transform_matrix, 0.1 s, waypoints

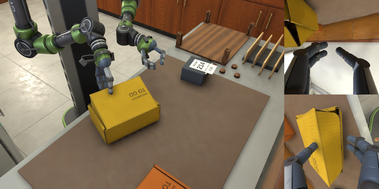R 436 -55 146, 40 -13 -91, -91 0 -41, 69, tips 0 -42 145, 12 44 146, -12 44 146. L 425 185 170, 97 -12 -22, 17 97 18, 19, tips 0 19 145, 12 -18 147, -12 -17 146. Base. Camera 1080 -267 733, -63 36 -68, 50 87 0
right matrix: -0.048 -0.914 0.403 0.436 -0.992 -0.003 -0.125 -0.055 0.115 -0.406 -0.907 0.146; gripper: 0.069; thumb: 0.000 -0.042 0.145; index: 0.012 0.044 0.146; middle: -0.012 0.044 0.146
left matrix: -0.192 0.165 0.967 0.425 0.215 0.969 -0.123 0.185 -0.958 0.185 -0.221 0.170; gripper: 0.019; thumb: 0.000 0.019 0.145; index: 0.012 -0.018 0.147; middle: -0.012 -0.017 0.146
base: 0.000 0.000 0.000

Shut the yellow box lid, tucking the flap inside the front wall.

right matrix: -0.039 -0.931 0.363 0.434 -0.992 -0.008 -0.126 -0.056 0.120 -0.365 -0.923 0.136; gripper: 0.051; thumb: 0.000 -0.019 0.143
left matrix: -0.198 0.174 0.965 0.425 0.215 0.968 -0.131 0.186 -0.956 0.181 -0.229 0.169
